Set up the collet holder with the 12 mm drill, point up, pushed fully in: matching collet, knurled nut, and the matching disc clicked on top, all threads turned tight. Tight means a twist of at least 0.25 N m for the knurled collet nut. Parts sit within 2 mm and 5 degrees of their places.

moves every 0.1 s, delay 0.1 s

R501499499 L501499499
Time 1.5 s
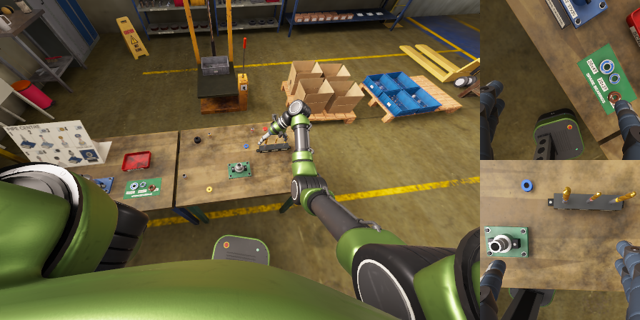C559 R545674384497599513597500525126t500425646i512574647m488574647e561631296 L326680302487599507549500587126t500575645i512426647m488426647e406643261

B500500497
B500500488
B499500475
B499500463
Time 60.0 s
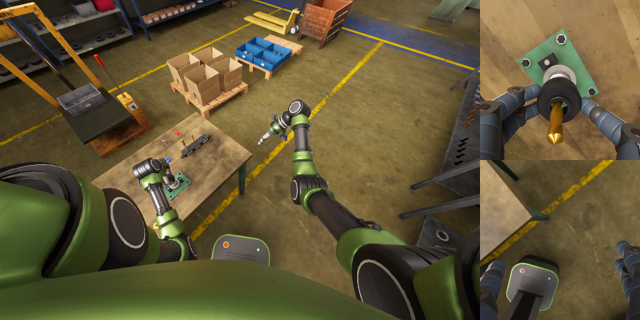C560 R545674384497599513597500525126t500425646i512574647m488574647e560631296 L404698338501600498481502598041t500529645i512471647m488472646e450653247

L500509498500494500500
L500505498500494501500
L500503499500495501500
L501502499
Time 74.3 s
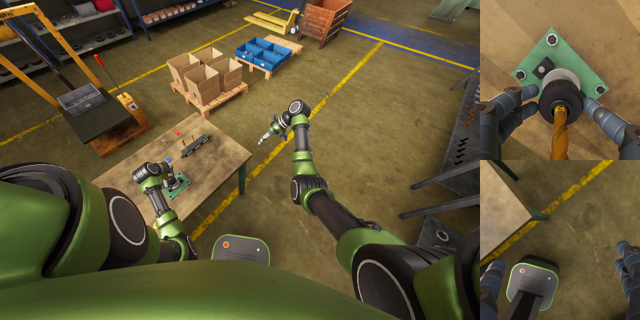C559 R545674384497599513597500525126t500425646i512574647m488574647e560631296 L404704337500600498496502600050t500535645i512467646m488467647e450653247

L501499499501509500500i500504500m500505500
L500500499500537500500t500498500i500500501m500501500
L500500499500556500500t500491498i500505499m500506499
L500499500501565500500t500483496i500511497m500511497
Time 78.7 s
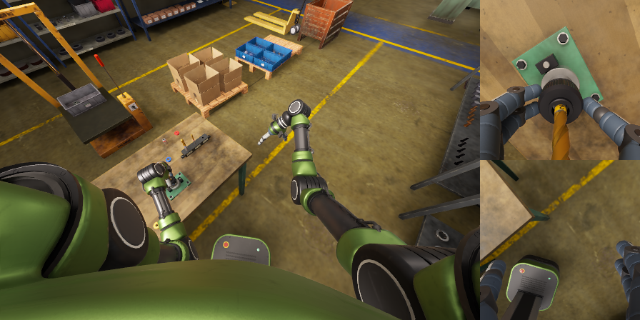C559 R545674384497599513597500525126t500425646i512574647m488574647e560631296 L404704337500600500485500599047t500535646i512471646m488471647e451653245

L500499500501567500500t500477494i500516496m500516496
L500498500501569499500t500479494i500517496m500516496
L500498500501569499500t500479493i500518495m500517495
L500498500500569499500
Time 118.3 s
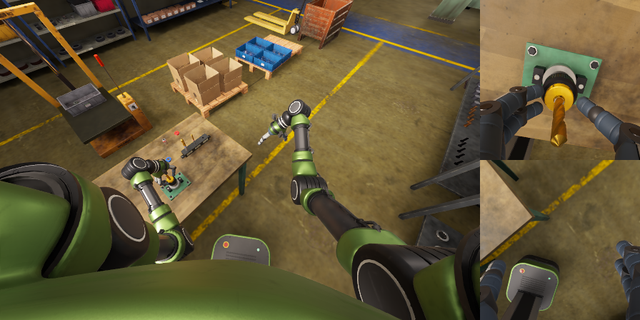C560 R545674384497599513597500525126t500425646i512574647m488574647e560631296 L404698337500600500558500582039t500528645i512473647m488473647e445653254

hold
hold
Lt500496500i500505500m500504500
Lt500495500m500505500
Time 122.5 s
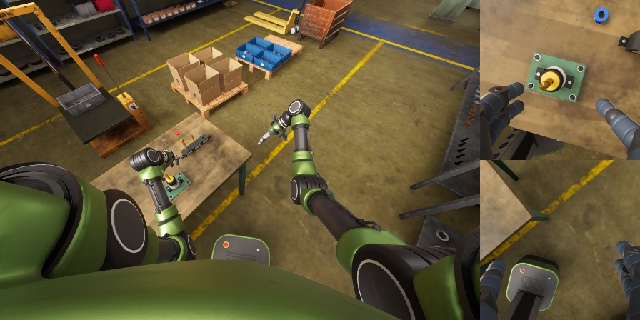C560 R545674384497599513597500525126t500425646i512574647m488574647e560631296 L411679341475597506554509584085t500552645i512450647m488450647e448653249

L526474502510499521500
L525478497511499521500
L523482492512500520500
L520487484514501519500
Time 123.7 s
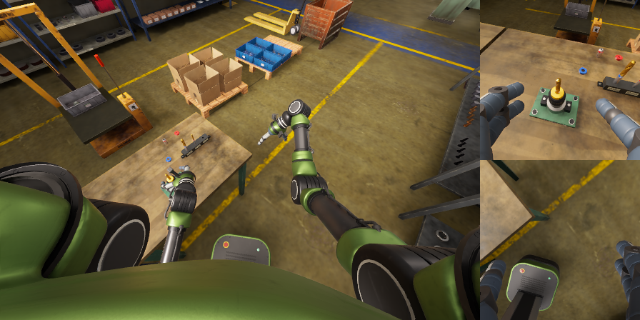C559 R545674385497599513597500525126t500425646i512574647m488574647e560631297 L423666326431558544554500584085t500552645i512450647m488450647e441639202

hold
hold
hold
hold
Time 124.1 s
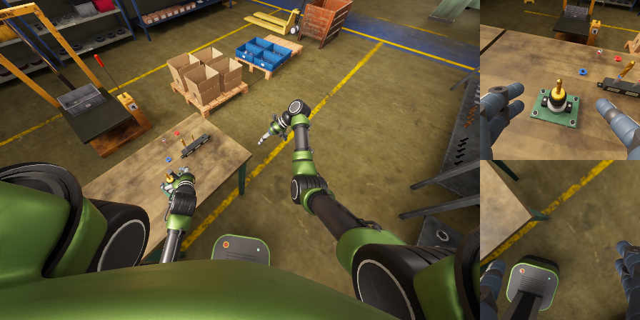C559 R545674385497599513597500525126t500425646i512574647m488574647e560631296 L423667325431557544554500584085t500552645i512450647m488450647e441638199

hold
hold
hold
hold
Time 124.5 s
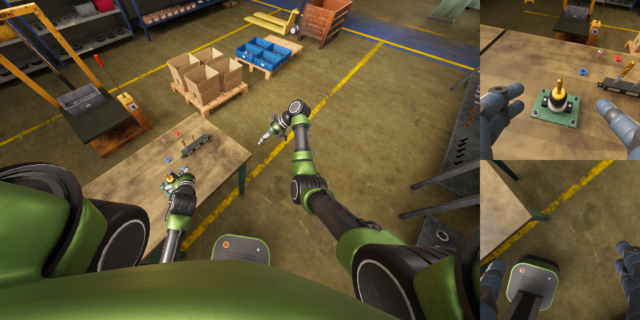C559 R545674385497599513597500525126t500425646i512574647m488574647e560631296 L423667325431557544554500584085t500552645i512450647m488450647e441638199

hold
hold
hold
hold
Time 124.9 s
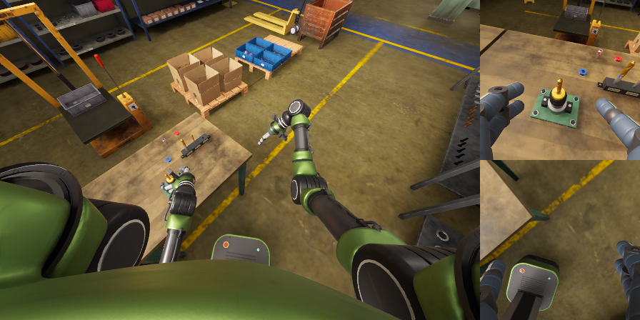C559 R545674385497599513597500525126t500425646i512574647m488574647e560631296 L423667325431557544554500584085t500552645i512450647m488450647e441638199

done
